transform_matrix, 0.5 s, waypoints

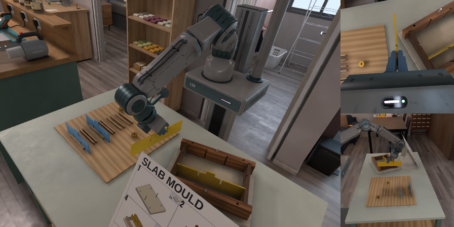R 564 92 954, -58 4 -81, 8 100 -1, 3. Base. Camera 1005 471 1454, -63 -50 -59, -67 74 9
matrix: -0.808 0.078 -0.583 0.564 0.066 0.997 0.041 0.092 0.585 -0.005 -0.811 0.954; gripper: 0.003
base: 0.000 0.000 0.000

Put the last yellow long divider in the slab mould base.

matrix: -0.592 0.692 -0.413 0.514 0.563 0.722 0.402 0.217 0.577 0.005 -0.817 0.955; gripper: 0.000
